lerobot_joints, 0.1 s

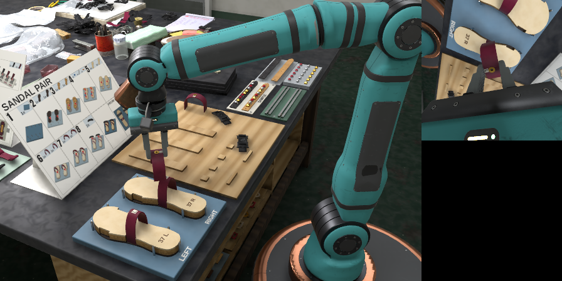R joints -30 -8 111 0 78 82, 499 247 183, 0 -1 -100, 79 61 -1, 29. Camera -10 988 805, 36 -75 -55, -90 -43 -1
{"j1.pos": -29.6, "j2.pos": -8.5, "j3.pos": 111.2, "j4.pos": -0.5, "j5.pos": 77.5, "j6.pos": 82.0, "grip.pos": 27}

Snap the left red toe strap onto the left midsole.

{"j1.pos": -33.8, "j2.pos": -2.6, "j3.pos": 106.0, "j4.pos": -0.1, "j5.pos": 76.4, "j6.pos": 106.2, "grip.pos": 0}
